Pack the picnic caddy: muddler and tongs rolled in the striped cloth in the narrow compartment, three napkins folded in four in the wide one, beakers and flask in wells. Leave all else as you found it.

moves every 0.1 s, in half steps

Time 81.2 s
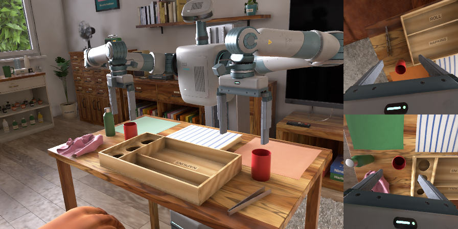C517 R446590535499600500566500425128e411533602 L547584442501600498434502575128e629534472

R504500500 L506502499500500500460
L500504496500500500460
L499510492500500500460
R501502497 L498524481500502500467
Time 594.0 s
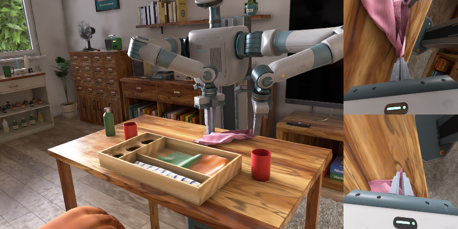C517 R538622555500600500591500542009e471525579 L582616532501594534515467593002e668530509

hold
R502510499501500502497
hold
hold
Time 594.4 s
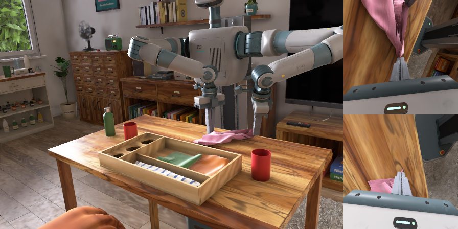C517 R538622555500600500591500542002e471525579 L582616532501594534515467593002e668530509

R500510500501500502507
hold
hold
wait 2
R499504498500500500490 L497500497
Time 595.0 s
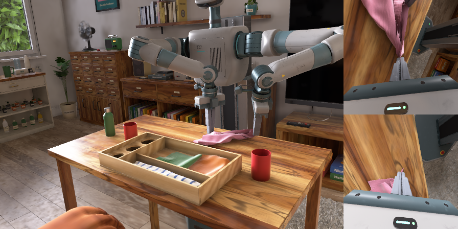C517 R538622555500600500591500542002e471525579 L582616532501594534515467593002e668530509

R497498500 L497494497498504501500
R494482502499502498500 L492482496497510505500
R491464505497504497500 L486470496495516507500
R485444507496506495500 L479456497492524509500
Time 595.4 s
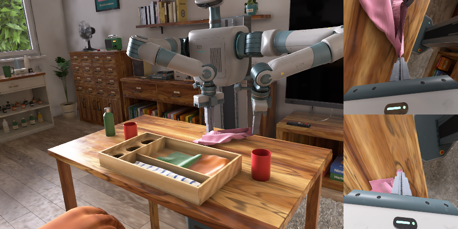C517 R537619555501600499591499542002e469523580 L581613531501595532519468593002e668529509

R482430510495508494500 L473446496490530510500
R478424508495510494500 L469438494490534513500
R476420509496510495500 L466434494490536513500e430448462
R474422509498510494500 L464432494491538515500e427442462
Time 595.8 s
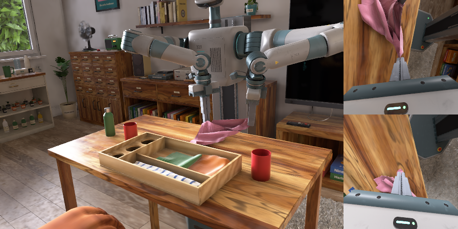C517 R533607557504600496593497537002e463515585 L576604531500596527537475590002e666526508

R472422507499510496500 L462430495491540515500e419438461
R469424507498510494500 L461430493490540513500e416438461
R468422505497510497500 L461430493490540513500e411438462
R467422507496510495500 L461430493490540513500e408430464
